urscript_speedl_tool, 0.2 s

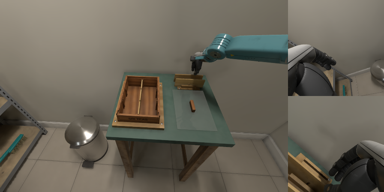R 268 400 575, 1 100 7, 6 -7 100, 17, tips 15 31 124, 21 63 125, 4 63 126. L -448 9 90, 0 100 0, 35 0 -94, 96, tips 15 12 123, 21 -106 124, 4 -106 125. Base. Head -20 46. Camera 480, 0 72 70, 100 0 0

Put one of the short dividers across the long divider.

speedl(in_tool([0.004, -0.004, 0.040, 0.00, 0.00, 0.00]), a=5) # right
rq_move(217) # right
set_thumb([0.000, 0.011, 0.000]) # right
set_index([0.005, -0.008, 0.000]) # right
set_middle([0.000, -0.018, -0.005]) # right
speedl(in_tool([0.000, 0.000, 0.000, 0.00, 0.00, 0.00]), a=5) # left
rq_move(0) # left
set_thumb([0.000, 0.000, 0.000]) # left
set_index([0.000, 0.000, 0.000]) # left
set_middle([0.000, 0.000, 0.000]) # left
set_base([0.000, 0.000, 0.00])
set_head([0.00, 0.00])
